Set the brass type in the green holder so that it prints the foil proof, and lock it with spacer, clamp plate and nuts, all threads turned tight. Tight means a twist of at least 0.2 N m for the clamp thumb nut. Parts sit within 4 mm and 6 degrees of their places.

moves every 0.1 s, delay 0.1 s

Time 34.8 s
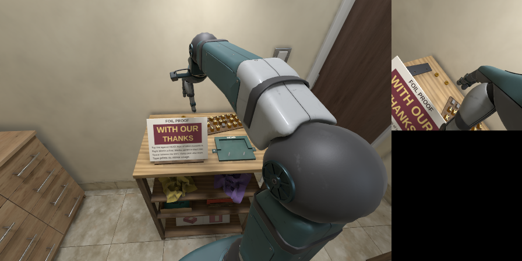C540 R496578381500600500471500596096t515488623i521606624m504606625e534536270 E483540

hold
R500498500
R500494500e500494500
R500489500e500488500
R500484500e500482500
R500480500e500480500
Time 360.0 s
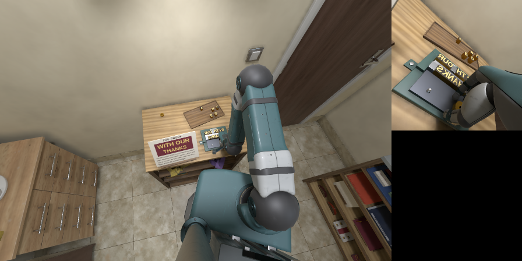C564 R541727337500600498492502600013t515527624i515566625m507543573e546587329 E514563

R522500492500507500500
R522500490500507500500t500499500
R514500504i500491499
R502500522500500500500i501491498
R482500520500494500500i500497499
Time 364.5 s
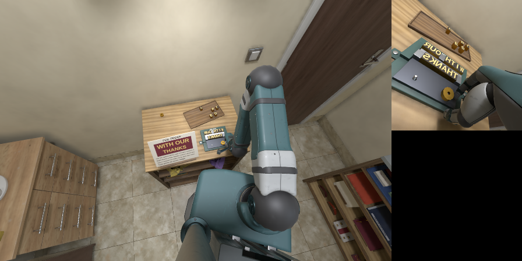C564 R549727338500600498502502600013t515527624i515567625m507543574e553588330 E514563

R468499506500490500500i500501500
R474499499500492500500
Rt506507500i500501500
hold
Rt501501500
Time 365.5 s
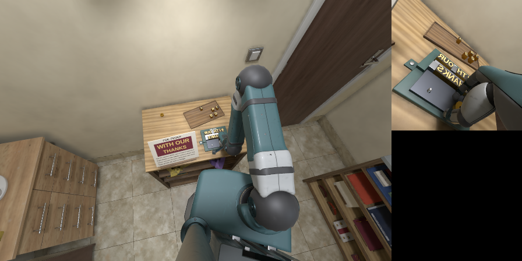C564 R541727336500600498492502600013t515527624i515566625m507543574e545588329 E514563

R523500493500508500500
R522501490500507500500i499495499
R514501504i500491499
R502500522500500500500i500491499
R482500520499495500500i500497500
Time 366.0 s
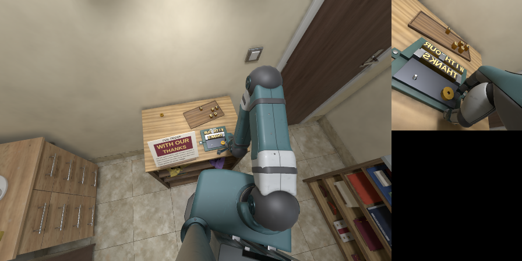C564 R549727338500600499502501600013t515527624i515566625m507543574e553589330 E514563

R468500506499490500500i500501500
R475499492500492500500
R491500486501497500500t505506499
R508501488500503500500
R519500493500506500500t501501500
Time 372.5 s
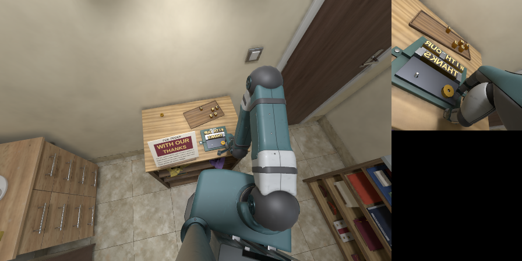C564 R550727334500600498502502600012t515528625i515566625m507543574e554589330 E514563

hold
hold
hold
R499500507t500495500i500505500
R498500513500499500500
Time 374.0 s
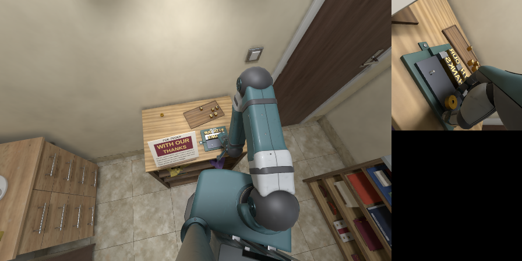C564 R545727338525596511460500592019t515523625i515571625m507543574e546590330 E514563

R498501499503493495500
hold
hold
R500500500499500500500t500507500i500495500
hold
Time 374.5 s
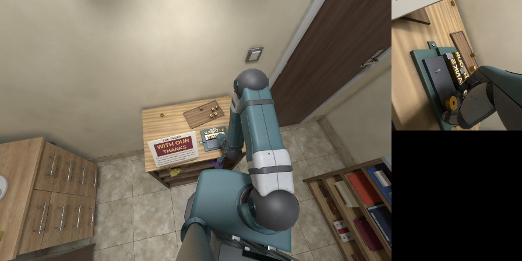C564 R545727338529594517452500587019t515523625i515571625m507543574e545592330 E514563

Ri500495500
Rt500505500i500494500
Rt500500499i500494500
Rt500507498i501492498
Rt502520493i504480493m500500497
Rt503533487i506469486
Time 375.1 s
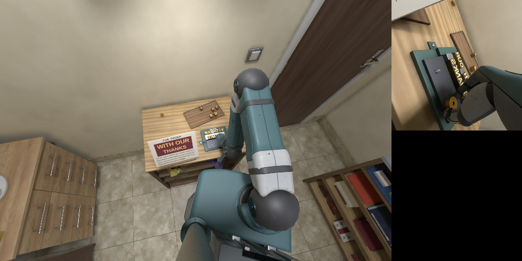C564 R545727338529594516451500587012t515528625i515566626m507543574e544591330 E514563

Rt504535484i506467484m500500497
Ri506467484m500500497
Rt505534485m500500497
Rm500500497
Rm500500497
R499500499500501501500
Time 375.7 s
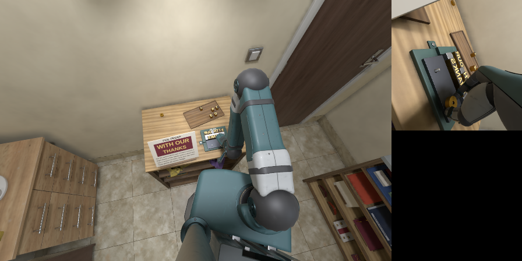C564 R545727338529594516452500587008t514531624i515564625m507544568e544591330 E514563

R500500500498506504500m500500497
R501500501496511508500
R501500501495515510500m500500497
R501500501496516511500
R502500501496516511500t509534484i506468485m500501498
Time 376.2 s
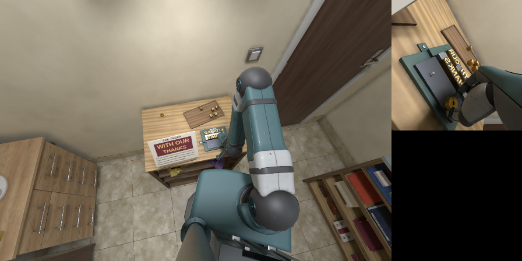C564 R545728338520598507467500594007t511531624i515563625m507544564e546590330 E514563

R502499500497514510500
R501500500498509506500
Rt513534484
hold
hold
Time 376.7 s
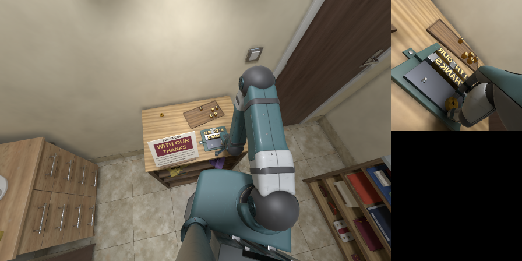C564 R545728338509600502483500598007t509532623i516563625m507545563e547589330 E514563

R501500500499507504500t515538481i506466483
R502500500499513508500
R502500500499515510500
R502500499500516510500t516538480
R502500499500516511500
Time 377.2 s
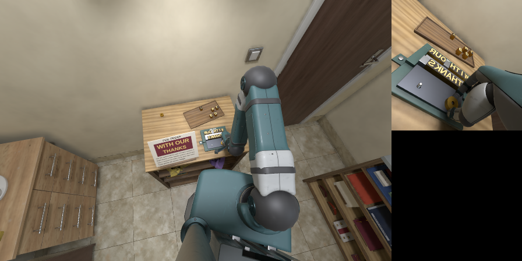C564 R545728338498600500499500600007t510532623i515563625m507545563e549589330 E514563

R501500500501515510500
R501500500501509506500
R500500500500504502500
hold
R499500501t516537481
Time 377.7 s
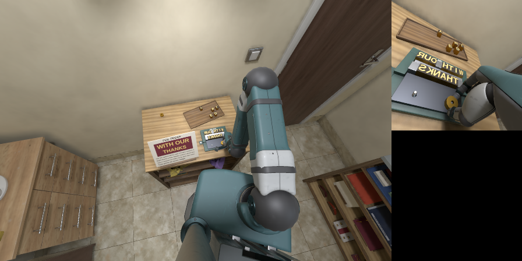C564 R545728338487599502516500599006t510533623i515563625m507545563e551590330 E514563

R499500501500501501500
R500500500501506505500
R500500500502512509500
R501501500503515511500
R501501500504515511500t517538480
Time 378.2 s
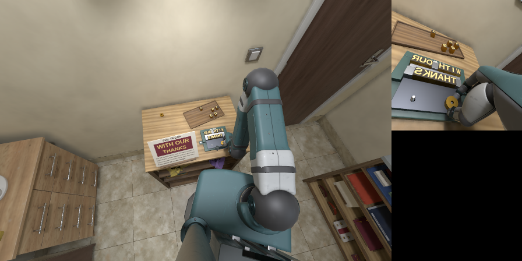C564 R545727338480598506527500596006t511533623i515564625m507545563e551591331 E514563

R501501500505515512500
R501501500505514511500
R500501500504510508500
hold
hold
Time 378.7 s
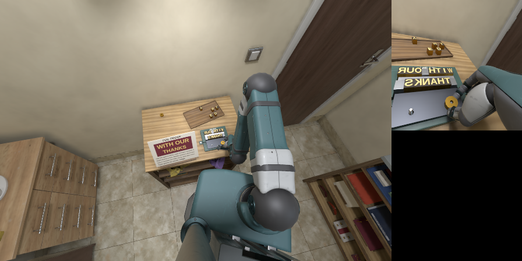C564 R545728338466592518547500588006t511533623i515564625m507545563e553597332 E514563

R499500500500500500500
hold
Rt518537480
hold
Rt515532485i506469486
R499500502t508514496i502486496
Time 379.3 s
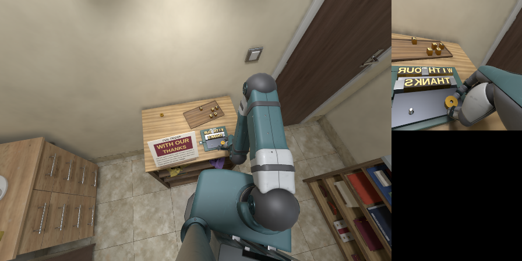C564 R545728337467593518546500589006t512534623i515564625m507545563e553597332 E514563

Rt500499500i500501500
R499500503t500497500i500503500
R499500502500500500500t500496500i500504500
R500499502498495496500t503491500i500507500m500499504
R499499502496489491500t505491501m500498507
R498499502495483487500t504494501i500502500m499498507
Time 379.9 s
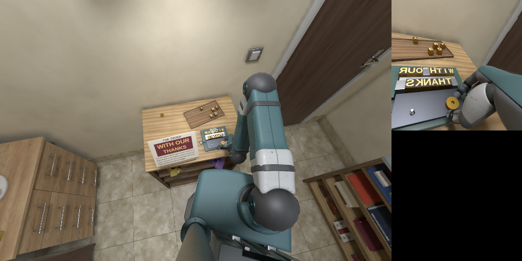C564 R546727338468593516544500590014t511528623i515569625m507544564e553596331 E514563

R498499502494478483500t502498501i500499500m499500506
R497499502495475482500t501501500m499501505
R496500501497474482500
R496500500499473482500
R496500500501473482500
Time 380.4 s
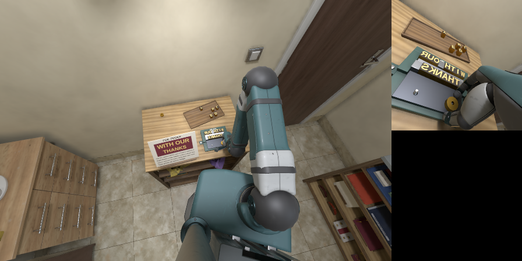C564 R545727338494600501505500600020t515522624i515572625m506543573e550589330 E514563

R496500499503474482500
R497501498504475483500
R497501498505478485500
R498501498505482487500i500499500
R499501498504489492500
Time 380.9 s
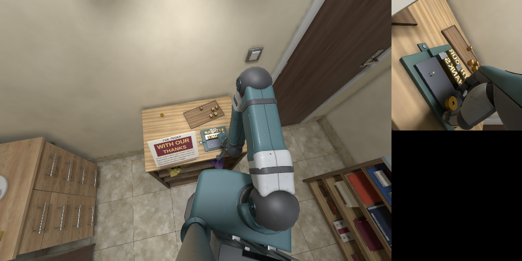C564 R545727338524597510460500592020t515523624i515572625m506543574e545590330 E514563

R499501499501496497500
hold
Ri500498500
Rt500502500i500495500
Rt500504500i500494500
Ri500494500
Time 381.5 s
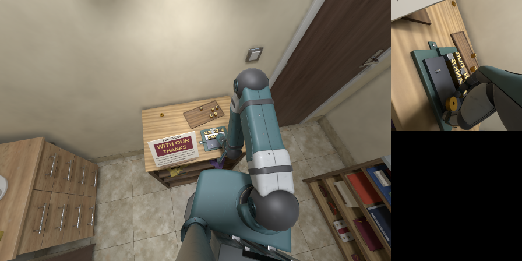C564 R545727338530594516451500587018t515524624i515571626m506543574e544591330 E514563

Rt500504500i501493499
Rt500503500i501493499
Rt500503501i501493500
Rt500499500i500499500
Rt501510497i502489496m500500499
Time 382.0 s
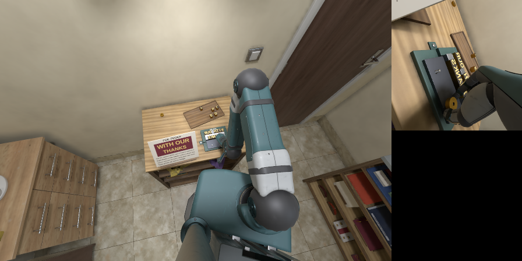C564 R545727338530594516451500587012t515528625i515565626m506543574e544591330 E514563

Rt502523491i504476490m500500497
Rt504534485i507466483
R500500499500500500500t503532486i506467484m500500497
Rm500500497
R500500500m500500497
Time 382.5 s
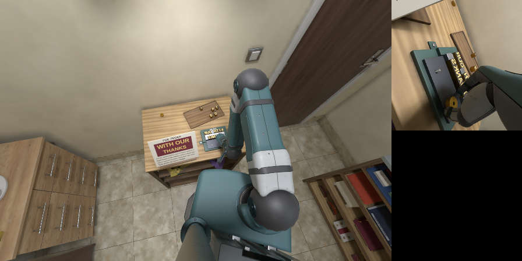C564 R545727338529594516451500587008t516531623i515564625m506544571e544592330 E514563

Ri506467484m500500497
hold
Rm500500497
R501500500498505504500
R502500501496512508500
R502500502495515511500m500501497
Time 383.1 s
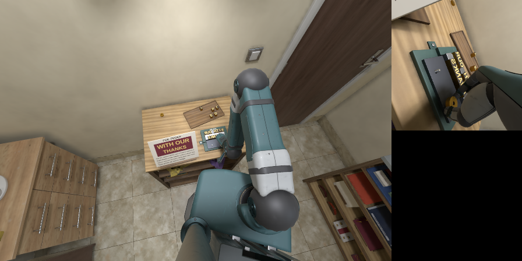C564 R545727338528595515454500589008t516531623i515564625m506544566e545591330 E514563

R502500501496515511500
R503500501497515510500
R504500501497515510500
R503500501498511507500
R503500500
